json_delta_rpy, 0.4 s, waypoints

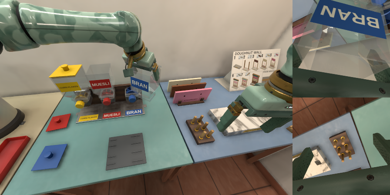R 335 -258 1062, 0 0 -100, 0 100 0, 110. L 587 15 1070, 41 -23 -88, 49 87 0, 102. Base. Camera 178 2 1309, 73 2 -68, 3 -100 0

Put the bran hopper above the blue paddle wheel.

{"right": {"position": {"x": 0.2, "y": 0.0, "z": 0.1}}, "left": {"position": {"x": 56.1, "y": 69.8, "z": 21.3}, "rotation": {"roll": 0.3, "pitch": -0.5, "yaw": 32.5}, "grip": 0.89}, "base": {"forward": -0.1, "left": 0.0, "turn_left": 0.0}}
